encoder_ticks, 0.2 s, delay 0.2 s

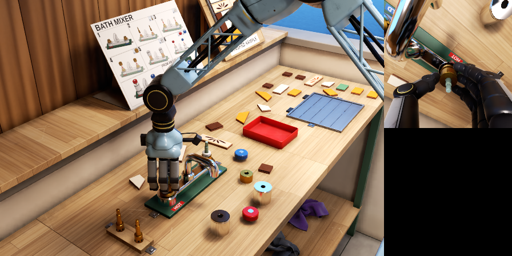R joints 16 44 27 97 -26 45 -99, 762 37 87, 0 0 -100, -53 85 0, 36, tips 0 -29 176, 30 20 177, 0 30 179, -30 20 176. Torso joints 573. Camera 110 793 820, 52 -70 -49, -81 -59 -2
2227,2554,2351,3150,1747,2558,923,36,0,-29,176,30,20,177,0,30,179,-30,20,176,573

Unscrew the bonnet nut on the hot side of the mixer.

2307,2590,2472,3149,1630,2598,490,21,0,-20,173,30,20,177,0,19,176,-30,21,177,574
